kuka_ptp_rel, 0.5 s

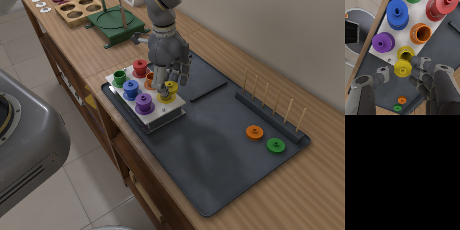R joints 25 49 34 117 -65 36 28, 530 38 130, 2 0 -100, 97 24 2, 44, tips 0 -34 176, 30 30 178, 0 33 178, -30 29 178. Torso joints 936. Camera 50 -412 690, 50 47 -73, 63 -77 -6

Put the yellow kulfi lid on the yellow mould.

PTP_REL {A1 -2.93, A2 1.09, A3 0.05, A4 -1.45, A5 -0.19, A6 0.60, A7 2.02}
GRIP(29.3)
